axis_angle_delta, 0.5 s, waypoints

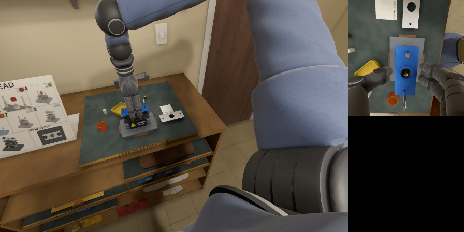R 639 -198 134, -1 0 -100, -96 27 0, 60, tips 0 -42 176, 15 41 178, -15 40 178. Base. Camera 123 -53 587, 58 -41 -70, -57 -82 0

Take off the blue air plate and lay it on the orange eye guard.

position: 0.0 0.0 0.0; rotation: 0.80 0.30 0.52 0.1; gripper: 4.9; thumb: 0.0 0.5 0.0; index: 0.0 -0.5 0.0; middle: 0.0 -0.5 0.0
base: 0.0 0.0 0.0
